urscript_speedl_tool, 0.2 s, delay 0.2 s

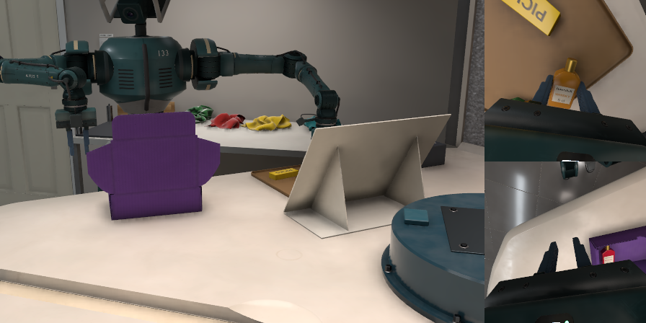R -476 400 1574, 1 100 0, 97 -1 25, 30. L 266 494 1763, -1 100 -1, 57 1 82, 45. Base. Camera 542, 0 27 96, 100 1 0

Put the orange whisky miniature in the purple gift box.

speedl(in_tool([0.000, 0.000, 0.000, 0.00, 0.00, 0.00]), a=5) # right
rq_move(186) # right
speedl(in_tool([0.084, -0.176, -0.073, 0.01, -0.01, 0.31]), a=5) # left
rq_move(173) # left
set_base([0.000, 0.000, 0.00])
